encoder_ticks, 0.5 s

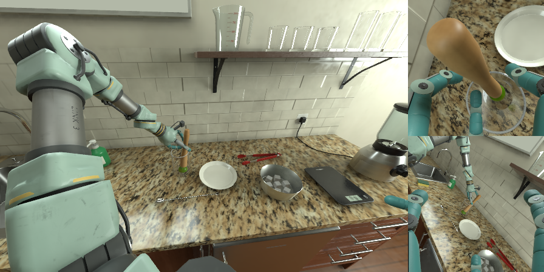R joints 53 33 0 122 -91 92 -127, 381 -113 403, 2 100 -7, 100 -2 1, 142, tips 0 -82 147, 71 41 147, -71 41 147. L joints -20 137 -29 108 -125 -17 -12, 480 508 158, 62 -12 -78, -14 -99 4, 51, tips 0 55 147, 27 -15 148, -13 -8 147. Torso joints 407. Camera 96 57 556, 67 54 -51, 62 -78 0
2646,2421,2052,3441,1015,3095,606,142,0,-82,147,71,41,147,-71,41,147,1816,3604,1713,3280,625,1860,1917,51,0,55,147,27,-15,148,-13,-8,147,407

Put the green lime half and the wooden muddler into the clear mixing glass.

2646,2421,2052,3442,1015,3095,607,142,0,-82,147,71,41,147,-71,41,147,1844,3610,1684,3290,620,1843,1916,62,0,54,147,42,-25,147,-14,-8,147,407
